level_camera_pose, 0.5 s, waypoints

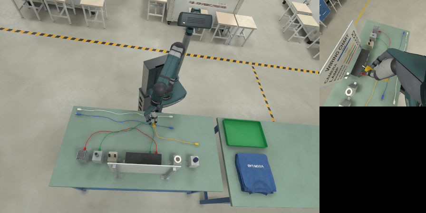R 105 972 454, 46 74 -49, -83 56 6, 0, tips 17 42 124, 16 65 125, 7 45 63. Base. Camera 2248, 12 85 51, 99 -14 0
R526743364546574451417556506000t500500500i500500500m500500500 B500500500

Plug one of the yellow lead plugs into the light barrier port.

R511790368537572441417554514000t504532483i505468485
